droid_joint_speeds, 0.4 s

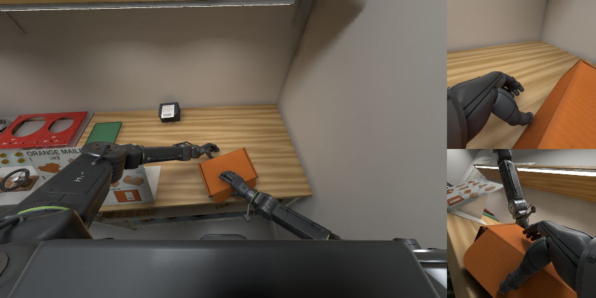R joints -2 35 -52 98 22 10 8, 366 -12 934, 35 58 -73, 58 48 66, 81, tips 13 -17 100, 17 92 102, 3 92 104, -10 93 101, -24 91 83. L joints 60 26 -112 65 19 3 115, 544 39 910, -16 -65 -74, -99 14 9, 45, tips 11 -14 104, 18 -72 105, 3 -71 105, -10 -73 102, -23 -74 91. Torso joints 932. Base. Head 0 56. Camera 125 0 1590, 56 0 -83, 0 -100 0

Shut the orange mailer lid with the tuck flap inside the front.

[0.00, 0.00, 0.00, 0.00, 0.00, 0.00, 0.00, 0.00, -0.004, 0.004, 0.000, 0.000, 0.000, 0.000, 0.000, 0.000, 0.000, 0.000, 0.000, 0.000, 0.000, 0.000, 0.000, 0.00, 0.00, 0.00, 0.00, 0.00, 0.00, 0.00, 0.26, 0.005, 0.011, 0.000, 0.000, 0.000, 0.000, 0.000, 0.000, 0.000, 0.000, 0.000, 0.000, 0.000, 0.000, 0.000, 0.000, 0.000, 0.000, 0.000, 0.00, 0.00]
